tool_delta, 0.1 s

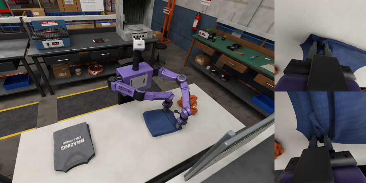R 382 1054 899, 5 100 3, -92 6 -38, 26. L 470 1051 698, -5 100 -2, -88 -5 -46, 26. Base. Camera 1909, 5 67 74, 100 -7 0

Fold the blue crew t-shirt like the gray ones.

R500496500504500500500 L500496500503500500500 B500500500
